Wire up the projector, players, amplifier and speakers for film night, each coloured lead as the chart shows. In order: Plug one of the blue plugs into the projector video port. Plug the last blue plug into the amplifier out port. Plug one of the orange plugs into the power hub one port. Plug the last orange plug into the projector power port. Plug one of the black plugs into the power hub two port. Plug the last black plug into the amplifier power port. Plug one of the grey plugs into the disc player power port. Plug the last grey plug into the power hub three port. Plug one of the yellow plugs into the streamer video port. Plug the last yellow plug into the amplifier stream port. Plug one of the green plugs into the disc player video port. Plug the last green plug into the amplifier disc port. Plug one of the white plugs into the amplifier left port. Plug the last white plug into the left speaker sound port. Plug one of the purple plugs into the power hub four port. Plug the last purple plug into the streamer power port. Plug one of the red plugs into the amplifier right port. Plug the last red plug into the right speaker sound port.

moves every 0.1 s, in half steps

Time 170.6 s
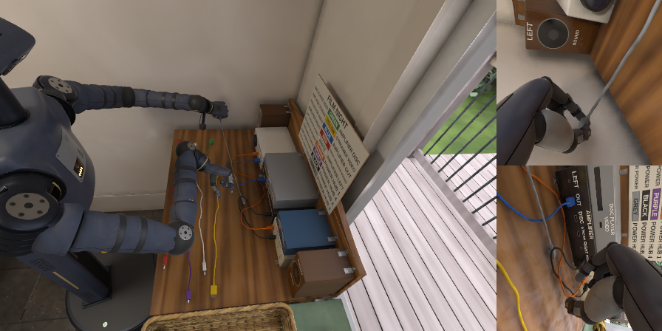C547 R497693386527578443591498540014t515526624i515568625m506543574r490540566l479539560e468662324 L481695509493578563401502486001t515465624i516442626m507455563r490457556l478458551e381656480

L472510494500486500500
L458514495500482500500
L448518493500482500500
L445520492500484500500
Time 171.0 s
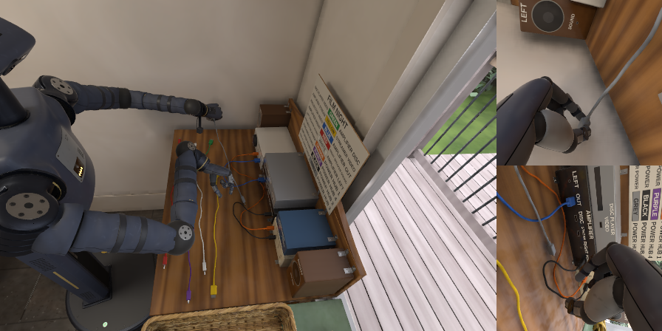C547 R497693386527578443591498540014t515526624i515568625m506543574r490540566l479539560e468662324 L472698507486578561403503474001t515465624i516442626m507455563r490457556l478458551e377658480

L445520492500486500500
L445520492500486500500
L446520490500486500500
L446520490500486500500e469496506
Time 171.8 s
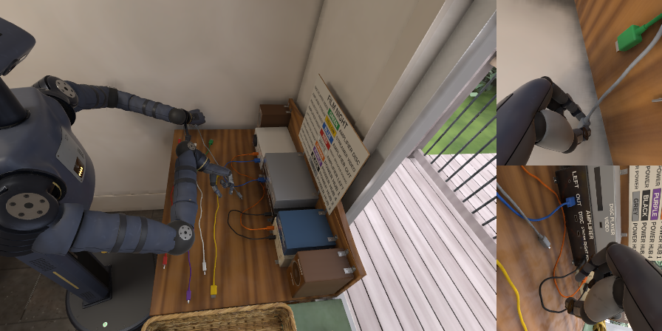C547 R497693386527578443591498540014t515526624i515568625m506543574r490540566l479539560e468662324 L449706504473578557412503453001t514465624i516442626m507455563r490457556l478458551e362659482

L471510495500488500500t501487496
L485506497500492500500
hold
L500500500
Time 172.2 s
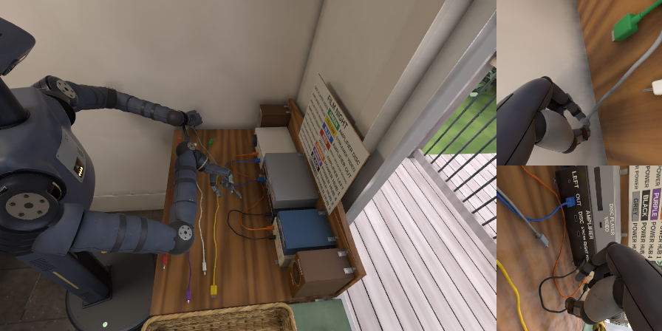C547 R497693386527578443591498540014t515526624i515568625m506543574r490540566l479539560e468662324 L446708503470578555414503449001t514465624i516442626m507455563r490457556l478458551e361660481

hold
hold
R506500508500496500500 L506494495
R516500520500490500500 L517484489
R535504544500484500500 L538468480
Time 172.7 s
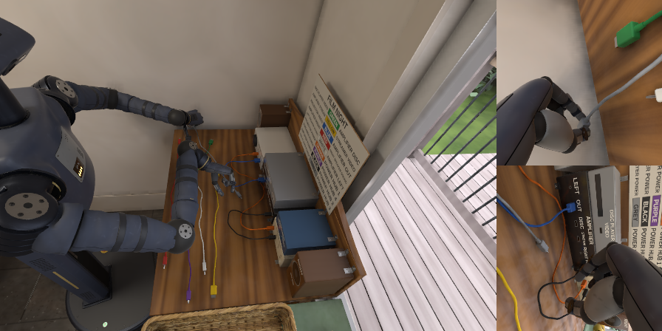C547 R499693389530577444589498545014t515526624i515568625m506543574r490540566l479539560e468662325 L448705502470578555414503449001t514465624i516442626m507455563r490457556l478458551e363660481

R551512564502480499500 L554456472
R551528564502480499500 L554456472
R540540553500482500500 L543464476
R522536531502488499500 L524478486
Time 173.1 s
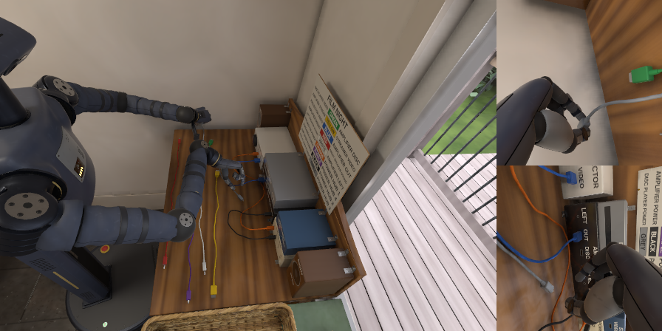C547 R509700402537577448583498556014t515526624i515568625m506543574r490540566l479539560e467660332 L459697496470578555414503449001t514465624i516442626m507455563r490457556l478458551e374662479

R509528511502494499500 L509490493
R501516502
R500506500
hold
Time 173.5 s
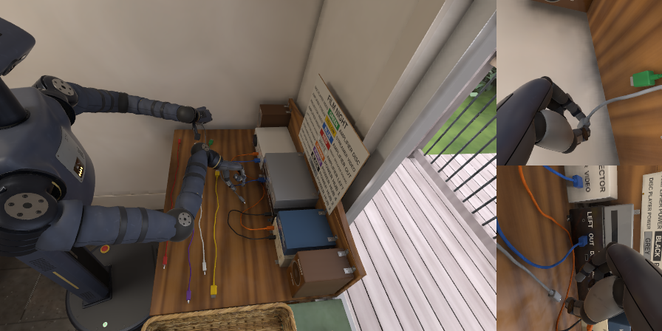C547 R510702403538577449582498557014t515526624i515568625m506543574r490540566l479539560e466661333 L459696496470578555414503449001t514465624i516442626m507455563r490457556l478458551e375662478

hold
hold
hold
R504510492501492502500t500502500i500497500
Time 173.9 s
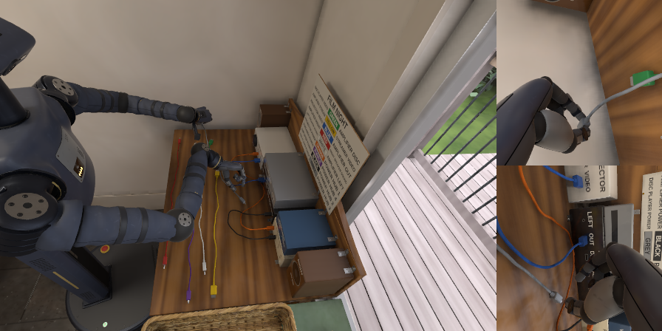C547 R510702403538578450582497558014t515526624i515568625m506543574r490540566l479539560e466661333 L459696496470578555414503449001t514465624i516442626m507455563r490457556l478458551e375662478

R508520484501486502500t500506499i501494499m500501500l500500499
R510532474500484500500t500502500i500498500l500499500e511506456
R513538472502486499500t501508498i501492498m500500499r500500499l500500499
R513538477500490500500t500498500i500501500m500500501r500500501l500500501 Lt503487496
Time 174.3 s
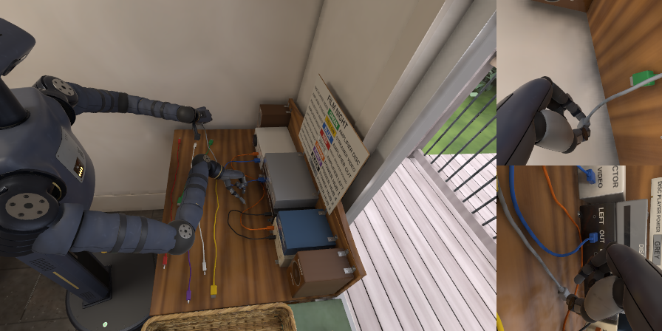C547 R513710398543578455575497566005t516532623i516561624m506543573r490540565l479539559e468662324 L459696496470578555414503449001t514465624i516442626m507455563r490457556l478458551e375662478

R508534484m500500501
R504526492t499496501i499504501r500500501
R500516497
R500506500l500500499
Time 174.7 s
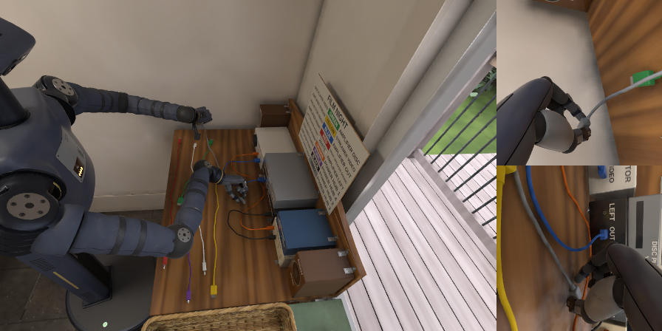C547 R513714396544578455574498567010t514529624i515565625m506544575r490540567l479539560e467664322 L459696496470578555414503449001t515465624i516442626m507455563r490457556l478458551e375662478

L500500500
Rt502499500
hold
Rt502503500i500497500
R502504496i500496500
R502504493i500495500
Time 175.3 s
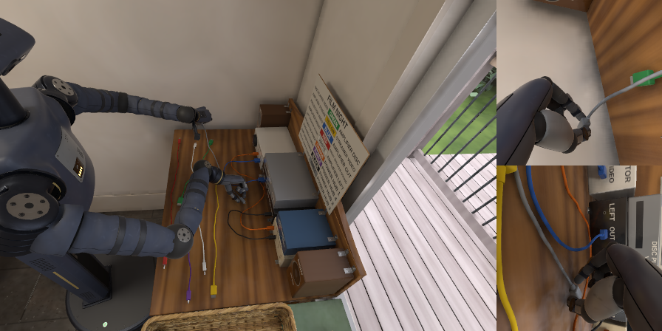C547 R513714396544578455574497567008t514530624i515563626m506544575r490540567l478539559e467664322 L459696496470578555414503449001t515465624i516442626m507455563r490457556l478458551e375662478

Rt502504500i501495500
Rt501504500i501494500
Ri501494500
Rt501504500i501493499
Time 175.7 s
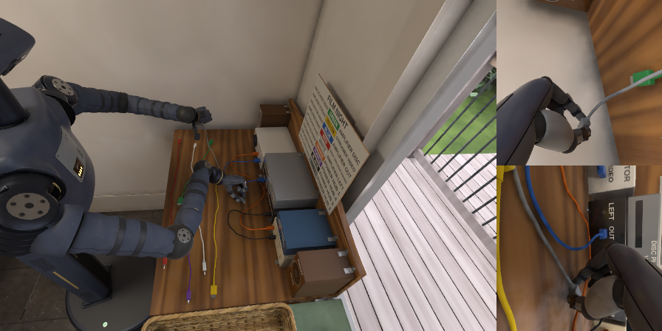C547 R514714396544578455574497567003t514534624i515560626m506544575r490540567l478539559e467664322 L459696496470578555414503449001t515465624i516442626m507455563r490457556l478458551e375662478

Rt501504500i501492499
Rt501504499i501491498m500500499r500500499
R500502497t502514495i503482493m500500497r500500497l501501498 L502498499
R502492496501500502500t503523490i505473487 L510488497
